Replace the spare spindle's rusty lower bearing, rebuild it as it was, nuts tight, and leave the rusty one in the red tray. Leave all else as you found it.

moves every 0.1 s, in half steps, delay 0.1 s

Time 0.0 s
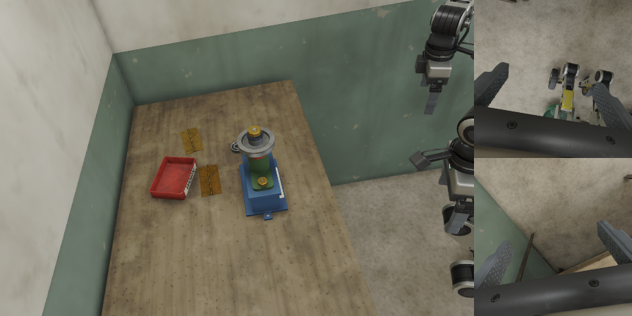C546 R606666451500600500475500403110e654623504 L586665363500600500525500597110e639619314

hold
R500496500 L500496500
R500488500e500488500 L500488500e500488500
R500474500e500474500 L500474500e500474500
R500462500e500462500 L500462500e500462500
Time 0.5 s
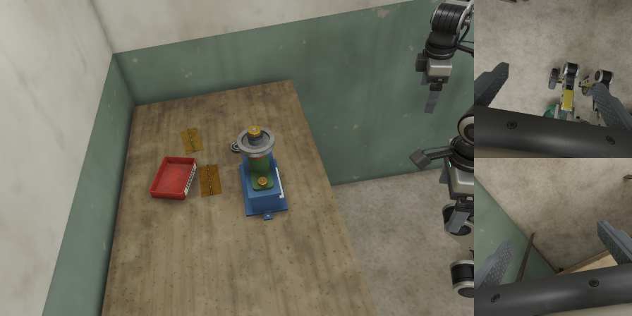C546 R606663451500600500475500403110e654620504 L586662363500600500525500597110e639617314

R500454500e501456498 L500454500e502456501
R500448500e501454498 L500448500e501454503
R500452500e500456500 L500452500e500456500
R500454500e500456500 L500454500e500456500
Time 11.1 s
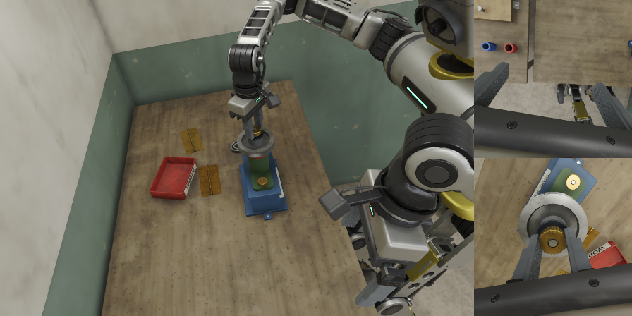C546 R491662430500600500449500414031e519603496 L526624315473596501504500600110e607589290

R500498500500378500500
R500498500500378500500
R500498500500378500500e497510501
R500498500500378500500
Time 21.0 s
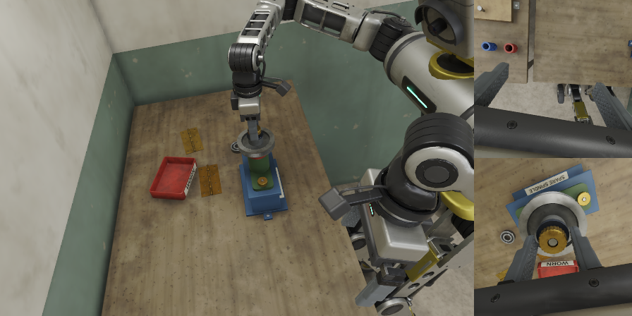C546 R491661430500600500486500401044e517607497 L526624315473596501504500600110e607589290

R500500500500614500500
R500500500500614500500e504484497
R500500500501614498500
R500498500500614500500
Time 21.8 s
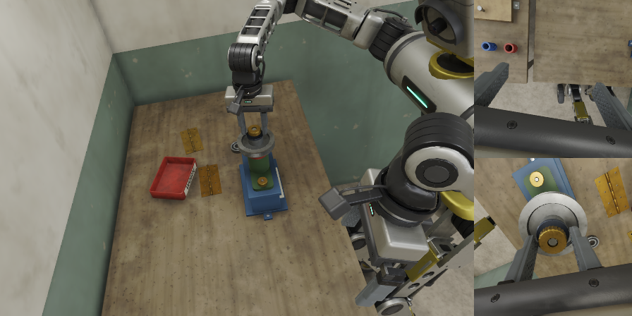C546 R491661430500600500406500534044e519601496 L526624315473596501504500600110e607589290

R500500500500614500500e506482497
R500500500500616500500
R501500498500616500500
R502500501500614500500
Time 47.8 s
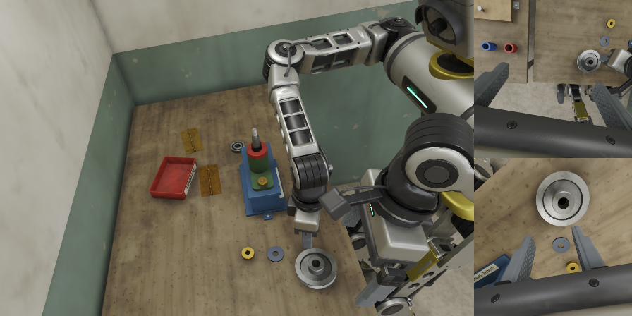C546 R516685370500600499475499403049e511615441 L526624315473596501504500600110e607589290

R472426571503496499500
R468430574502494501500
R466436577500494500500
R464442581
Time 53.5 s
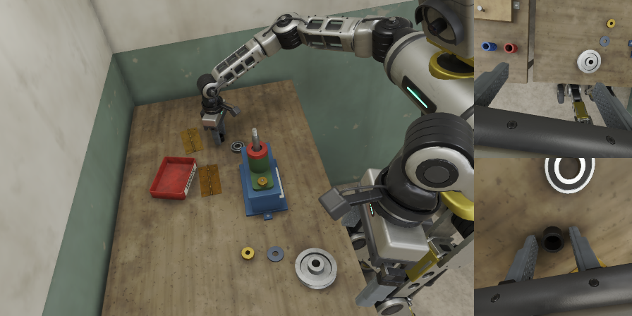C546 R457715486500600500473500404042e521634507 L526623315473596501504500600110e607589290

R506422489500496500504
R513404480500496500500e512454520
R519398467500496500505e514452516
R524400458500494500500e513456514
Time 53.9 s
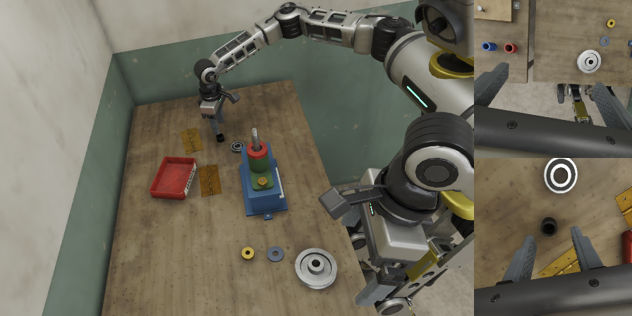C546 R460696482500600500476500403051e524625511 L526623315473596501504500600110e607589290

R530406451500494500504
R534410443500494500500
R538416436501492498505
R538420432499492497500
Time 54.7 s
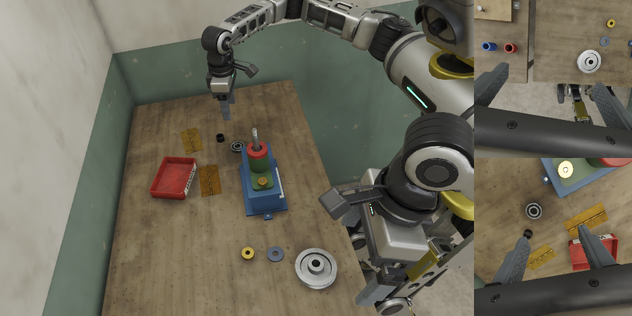C546 R476661454500600500486500401068e524612509 L526623315473596501504500600110e607589290

R551458412498494499503e483466464
R555472409498494499500
R549496415
R539528430500498500500
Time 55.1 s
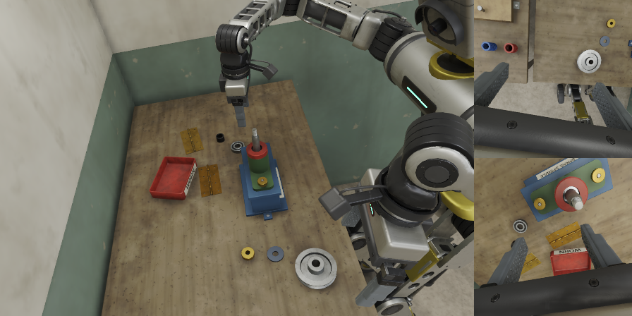C546 R487655436500600500490500401071e519607500 L526623315473596501504500600110e607589290

R527562453
R513590480
R505596496
R500580500e494528499
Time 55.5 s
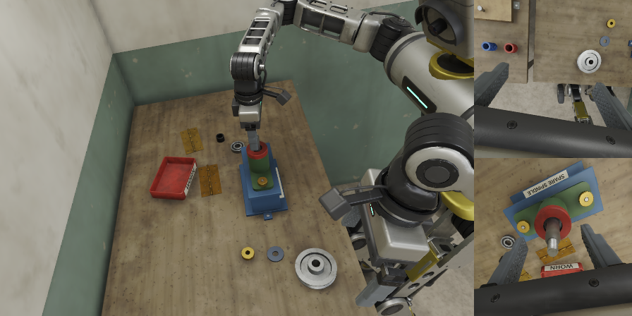C546 R491672430500600500490500400071e516613497 L526623315473596501504500600110e607589290

R500552500
R500522500500498500500
hold
hold
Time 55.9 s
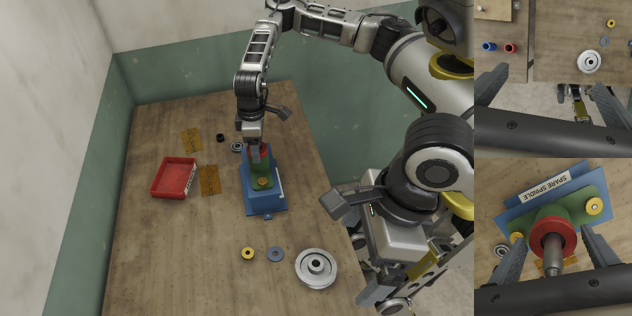C546 R491679430500600500491500400071e516615497 L526623315473596501504500600110e607589290

hold
R500500500500500500460
R500500500500500500460
R500500500500500500460
R500500500500500500490
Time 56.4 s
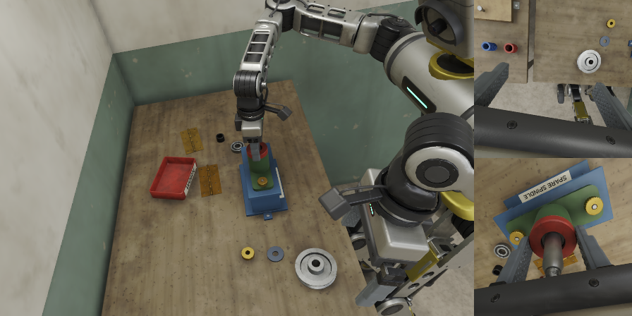C546 R491679430500600500491500400056e516615497 L526623315473596501504500600110e607589290

R500482500500500500490
R500452500500500500490
R498418499
R500396500
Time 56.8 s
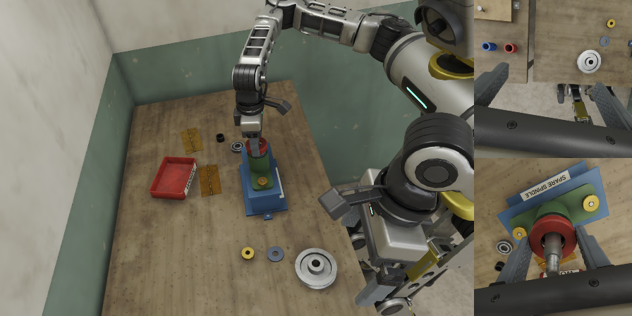C546 R491670430500600500491500400056e516612497 L526623315473596501504500600110e607589290

R497404505
R492432519
R484474544500508500500e517492527
R474512572500522500500e525510547
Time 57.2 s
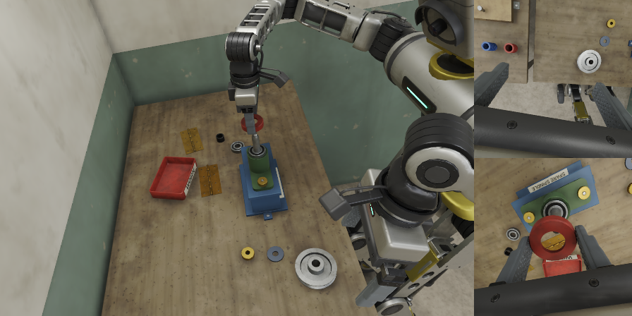C546 R489655434500600500489500401057e519607499 L526623315473596501504500600110e607589290

R466538591500532500500e531522557
R464548599500538500500
R464550599500542500500
R465552597500546500500
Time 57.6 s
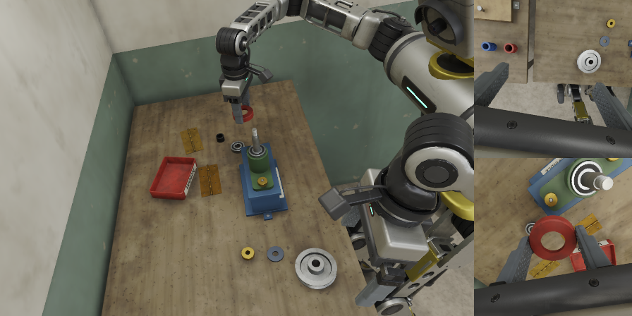C546 R482664454500600500463500407057e526613511 L526624315473596501504500600110e607589290

R464554594500550500500
R464554594502552501500
R464554594502552501500
R465556592500554500500e518516518
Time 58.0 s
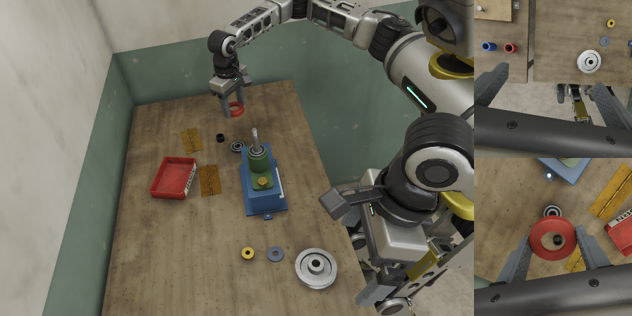C546 R474676474500600500431500427057e531619518 L526623315473596501504500600110e607589290

R467558593500554500500
R465558592502552501500
R466560591502550501500
R467562589500548500500
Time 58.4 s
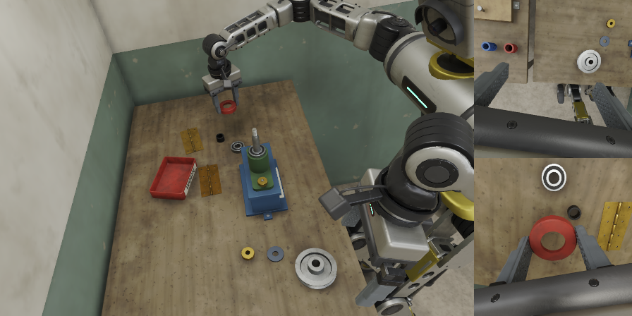C546 R466689494500600500409500459057e533623520 L526623315473596501504500600110e607589290

R468564587500546500500
R469566585502542501500
R469572581502536501500
R469576576501526503500
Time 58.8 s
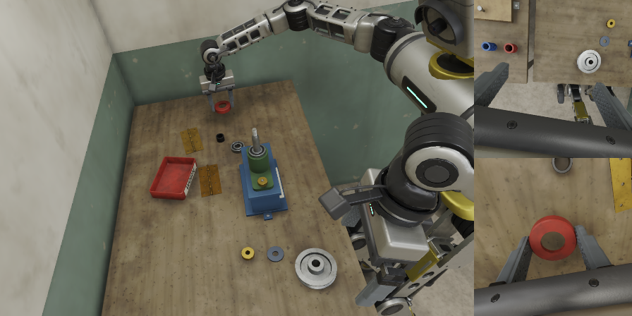C546 R460703512501600500401501489057e529629516 L526623315472596501504500600110e607589290

R476574559499516502500
R485564537
R493544514
R496518503502500501500
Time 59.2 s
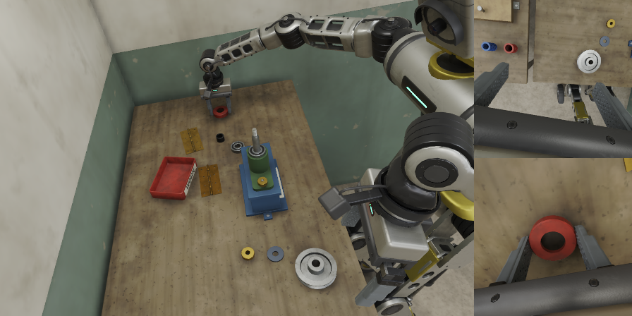C546 R456717521500600499400500497057e523638509 L526623315473596501504500600110e607589290

R498502499
hold
hold
R498502499500498500516
hold
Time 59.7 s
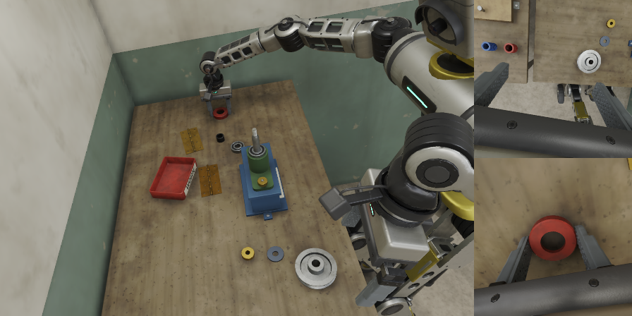C546 R456717521500600500400500497057e523638509 L526623315473596501504500600110e607589290

R500502500500500500500
hold
R503486495500506500500
R506462485500512500500
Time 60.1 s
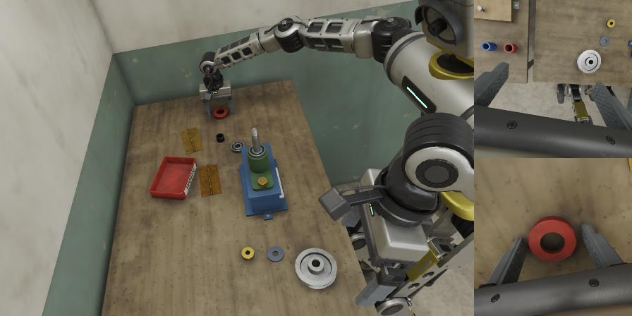C546 R456717521500600500400500497073e523637509 L526623315473596501504500600110e607589290

R512440468500532500494
R523434447498558499500e533444540
R531438428498578499495e531450536
R536446419498590499500
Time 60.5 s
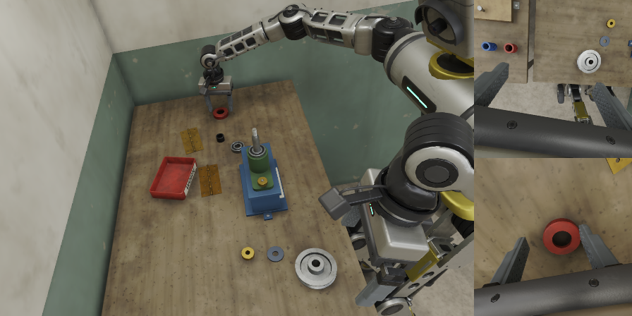C546 R460705513500600500404500527062e530627517 L526623315473596501504500600110e607589290

R536452419499596497495
R536458419499600497500
R534464418498602499494
R536468419496602498500
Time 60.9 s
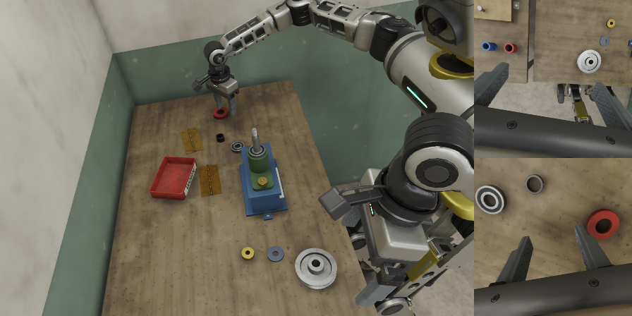C546 R467695496500600499444501583051e534623521 L526624315473596501504500600110e607589290

R536470419497602496495
R537472418497602496500e496484495
R536474415499602497495e491482491
R538476411497604496500e485484485
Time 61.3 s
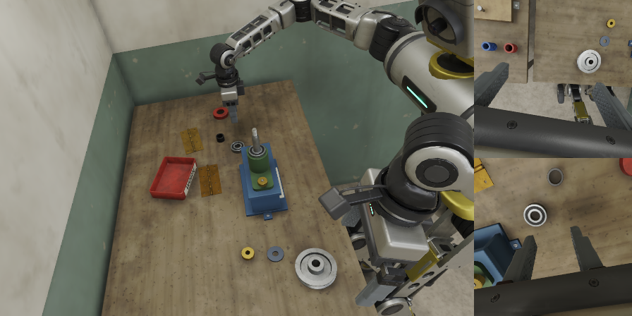C546 R475689479500600498514502599041e533620520 L526623315473596501504500600110e607589290

R539480408497602496496e481486481
R540486406499594497500e474482473
R542496407500582496500
R537510413497558496500
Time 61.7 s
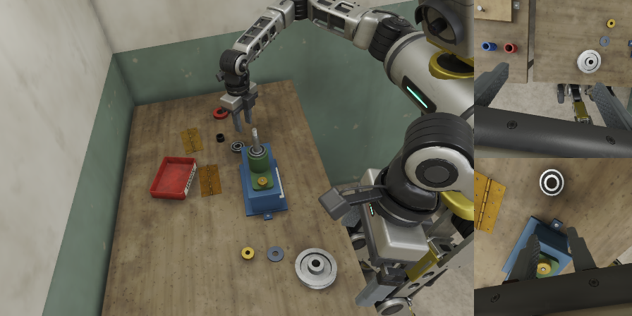C546 R484685459500600497575502566037e528617514 L526624315473596501504500600110e607589290

R530526430498536499500
R518538457
R508540481498506499500
R502526496
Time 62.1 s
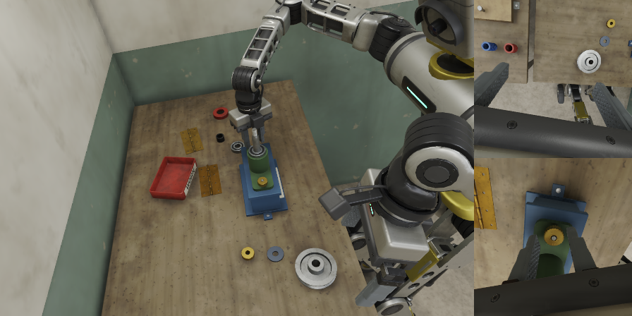C546 R489691446500600497588502548037e523619509 L526623315473596501504500600110e607589290

hold
hold
R500500500500498500463
hold
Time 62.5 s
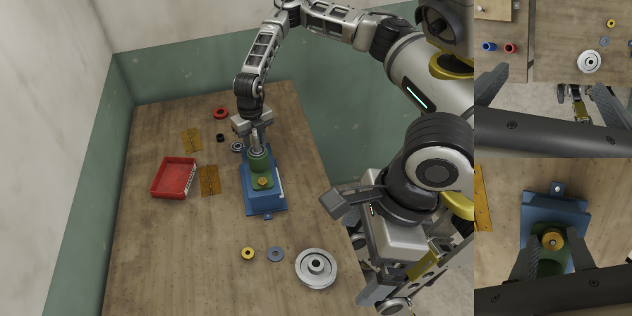C546 R489693446500600496588502547037e523619509 L526623315473596501504500600110e607589290

hold
hold
hold
R500500500502472501500
R500500500501426503500
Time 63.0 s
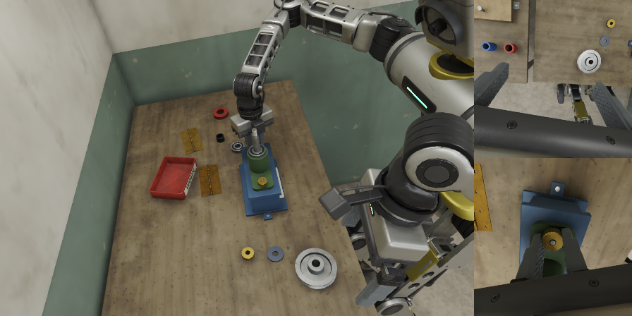C546 R489693446500600496588502548024e523619509 L526623315473596501504500600110e607589290

R500500500500394504500e500498500
R498500499499384506500
R498500499499384506500
R498500499496384507500
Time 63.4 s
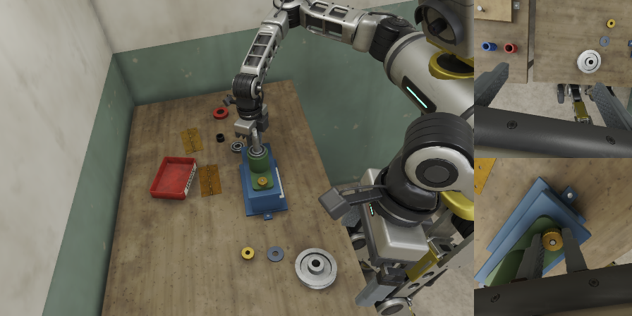C546 R489693446502600497540502592024e522619509 L526623315473596501504500600110e607589290

R498500499497382510500e502498501
R498500499496384507500
R498500499497384505500
R498500499497384505500
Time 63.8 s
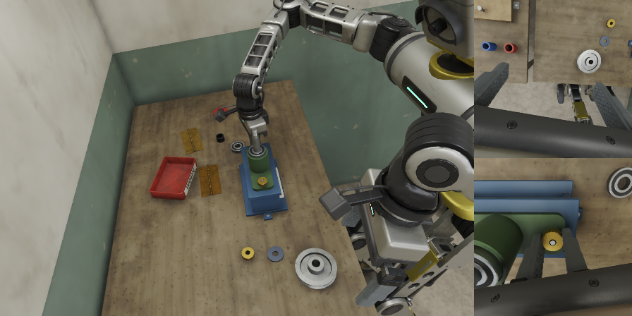C546 R489693447501600497450503586024e523620509 L526624315473596501504500600110e607589290

R498500499498380508500
R499500497497384505500e503498504
R499500497498414504500
R499500497499458502500
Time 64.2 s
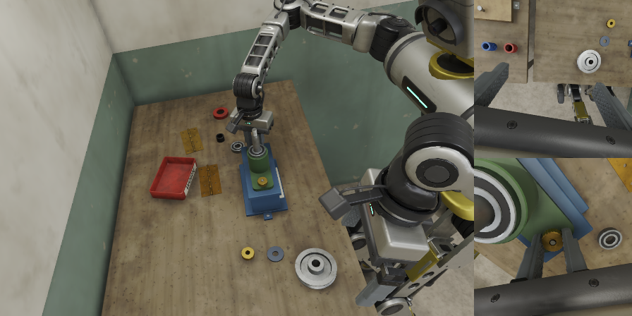C546 R489693447501600497402501520024e523620509 L526623315473596501504500600110e607589290

hold
hold
R499500497499500502511
hold
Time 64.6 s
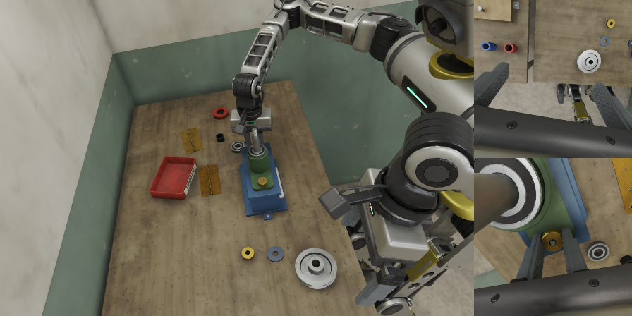C546 R489693447501600497401501510024e523620509 L526623315473596501504500600110e607589290

R500500500
R501500503500532500500
R501500503501578498500
R500500500500610496500
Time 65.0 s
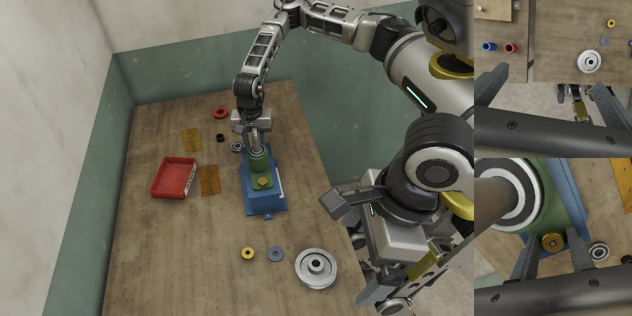C546 R489693446500600496402501518035e523620509 L526623315473596501504500600110e607589290

R500500500500620496500e499492497
R500500500500620496500
R500500500500620496500
R500500500500620496500
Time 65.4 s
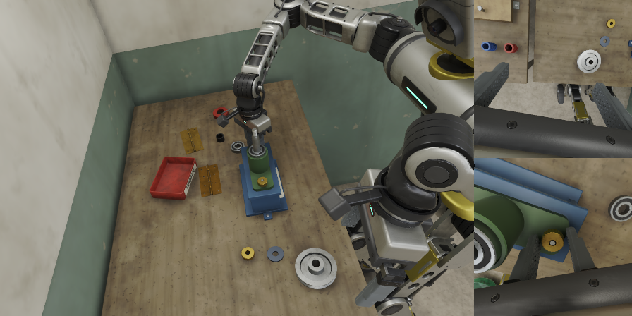C546 R489693446500600497456503590035e523620509 L526624315473596501504500600110e607589290

R500500500500620496500
R500500500500620496500e500494500
R500500500501620494500
R500500500501620494500
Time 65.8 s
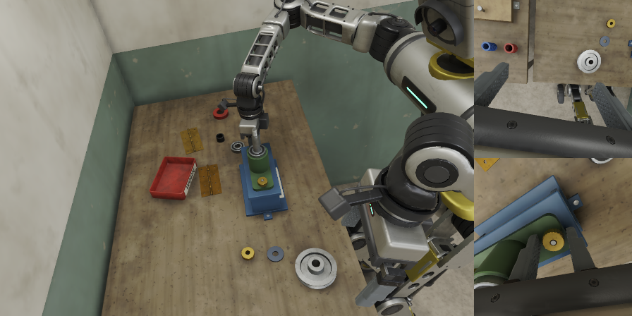C546 R489693447500600496542503591035e523619509 L526623315472596501504500600110e607589290

R501502498500620496500
R500500500502620496500e499492497
R500500500500620496500
R500500500500596496500
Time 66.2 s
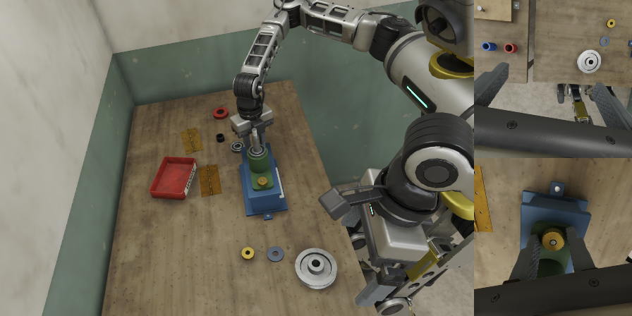C546 R489693446500600497596501526035e523618509 L526624315473596501504500600110e607589290

R500500500501556498465
R500500500500524500500
hold
hold
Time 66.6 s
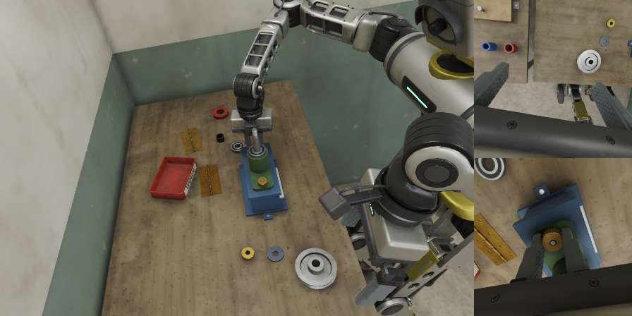C546 R489693446500600497599499489024e523619509 L526623315473596501504500600110e607589290

R500500500500498500500
R500500500500472500500
R500498500499430502500
R500498500500402504500
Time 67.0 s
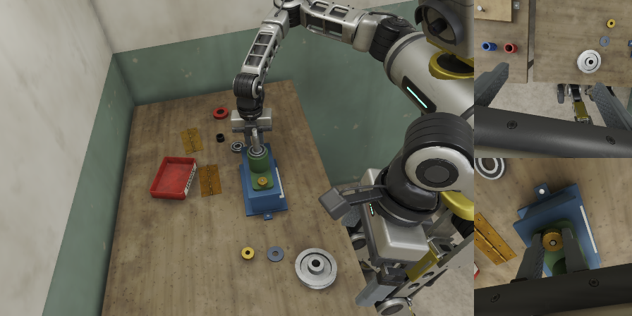C546 R489693446501600497600499504024e523619509 L526623315473596501504500600110e607589290

R500498500499394506500e499496497
R500498500499392506500
R498500499497392505500
R498500499497392505500
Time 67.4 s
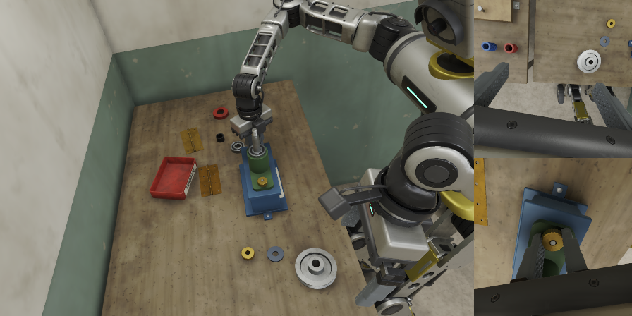C546 R489693446501600497576501565024e522619509 L526623315473596501504500600110e607589290

R498500499496392507500
R498500499496394507500e504496505
R500498500496390507500
R500498500496390507500
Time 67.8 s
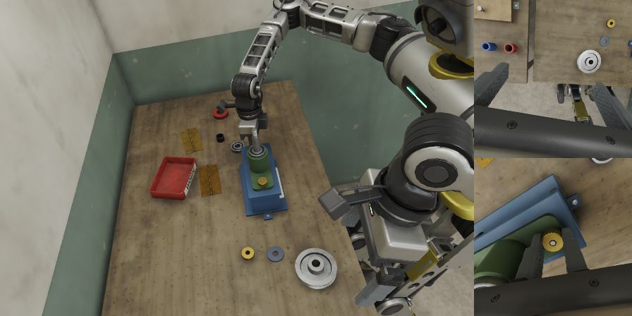C546 R489693447501600498498503600024e522619509 L526624315473596501504500600110e607589290

R500498500497392505500
R501498498497394505500
R501498498497390505500
R500498500498392504500e503498504
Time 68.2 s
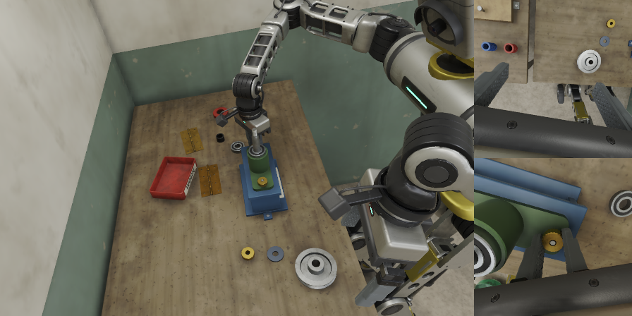C546 R489693447500600497428502569024e523620509 L526623315473596501504500600110e607589290

R500498500498392504500
R500498500498420504500
R500498500499462502500
hold
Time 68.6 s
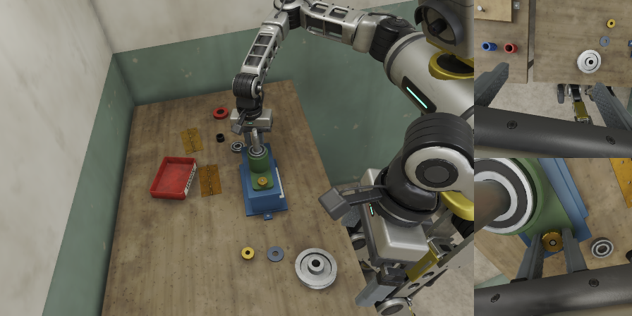C546 R489693446501600497401501512024e523620509 L526623315473596501504500600110e607589290

hold
hold
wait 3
R500498500499500502511
hold
